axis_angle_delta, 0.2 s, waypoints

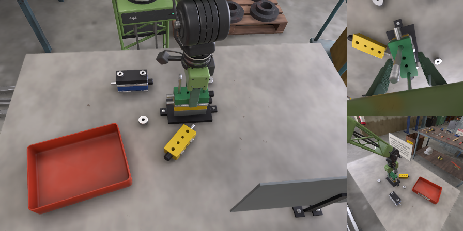R 810 42 86, 0 0 -100, -99 12 0, 61. Base. Camera 1205 -108 638, -52 13 -85, 21 98 3

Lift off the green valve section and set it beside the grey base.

position: 0.0 0.0 0.0; gripper: 2.1
base: 0.0 0.0 0.0
